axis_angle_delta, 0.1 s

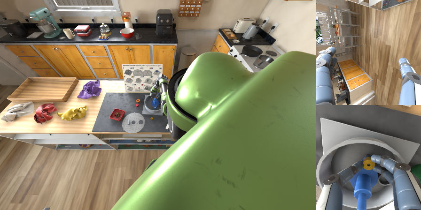R 491 -587 72, -1 0 -100, -62 -78 1, 16, tips 0 -18 145, 12 14 146, -12 16 147. L 408 407 267, 71 41 -57, -49 -28 -82, 126, tips 0 75 145, 12 -74 147, -12 -74 147. Base. Head -54 56. Camera 75 -59 922, 33 -45 -83, -81 -59 0

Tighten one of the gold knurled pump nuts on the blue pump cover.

right position: 0.0 0.0 0.1; rotation: 0.00 -0.02 -1.00 37.0; gripper: 0.1; thumb: 0.0 0.8 -0.3; index: 0.0 -0.5 -0.2; middle: 0.0 -0.5 -0.1
left position: 0.0 0.0 0.0; rotation: -0.62 0.77 -0.17 0.1
base: 0.0 0.0 0.0
